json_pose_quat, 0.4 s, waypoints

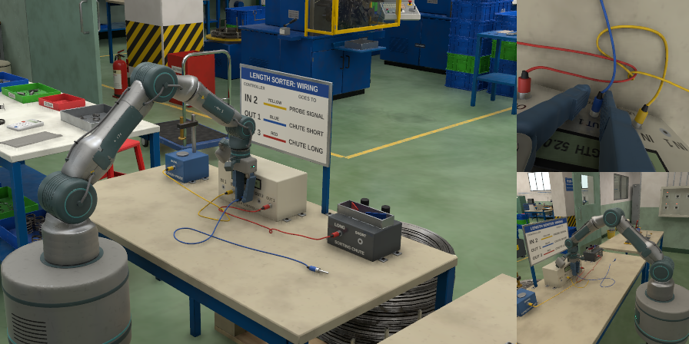R 609 -244 871, 0 0 -100, 39 92 0, 22. Base. Camera -1452 -1263 1735, 86 40 -32, 42 -91 1
{"arm": {"position": [0.609, -0.244, 0.871], "rotation": [0.002, 0.197, 0.980, 0.001], "gripper": 0.022}, "base": [0.000, 0.000, 0.000]}

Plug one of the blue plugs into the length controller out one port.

{"arm": {"position": [0.591, -0.248, 0.908], "rotation": [0.006, 0.203, 0.979, 0.000]}, "base": [0.001, 0.000, 0.000]}
